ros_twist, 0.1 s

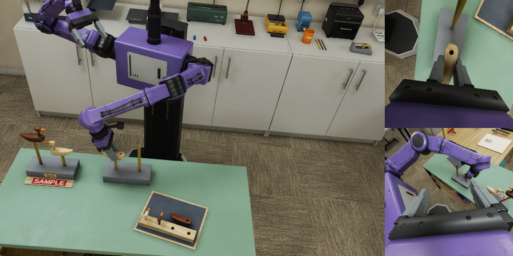R 311 -153 1283, 34 73 -59, 90 -44 -2, 94. L 536 35 913, -11 37 -92, 96 29 0, 26. Base. Camera 1422 572 2015, -72 -18 -67, -32 94 9

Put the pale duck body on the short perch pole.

right_twist: {linear: {x: 0.000, y: 0.000, z: 0.000}, angular: {x: 0.00, y: 0.00, z: 0.00}}
right_gripper: {position: 0.094}
left_twist: {linear: {x: -0.001, y: 0.001, z: 0.005}, angular: {x: -0.08, y: -0.02, z: 0.00}}
left_gripper: {position: 0.000}
cmd_vel: {linear: {x: 0.000, y: 0.000}, angular: {z: 0.00}}
